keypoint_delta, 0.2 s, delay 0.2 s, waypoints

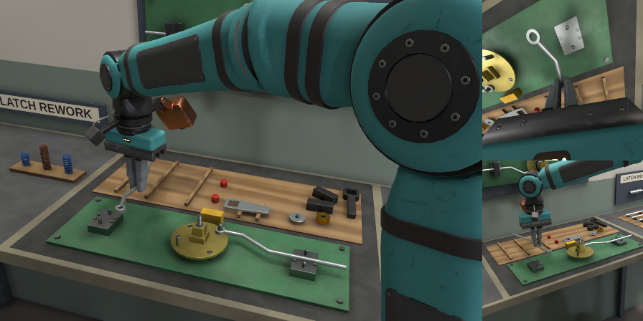R -186 406 682, 0 100 0, -92 0 40, 7. Camera 480, 2 45 89, 100 -5 0

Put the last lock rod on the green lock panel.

R509499466494501515504500486
